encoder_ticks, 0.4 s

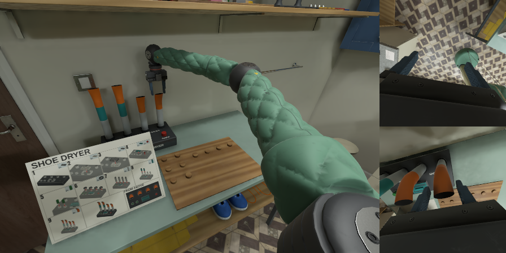R joints 97 41 -92 62 -86 95 -150, 985 -431 314, -1 0 -100, -16 -99 0, 61. L joints 20 116 -8 103 117 -97 8, 527 694 539, 0 0 -100, 0 -100 0, 110. Torso joints 688. Base. Head -35 33. Camera 135 -49 667, 68 -49 -54, -58 -81 1
3153,2517,996,2749,1067,3126,338,61,2280,3368,1961,3219,3382,939,2144,110,688,0,0,2048,1645,2419

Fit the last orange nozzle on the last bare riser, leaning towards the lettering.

3197,2603,990,2855,1084,3160,360,61,2280,3368,1962,3221,3382,939,2145,110,688,0,0,2048,1645,2419
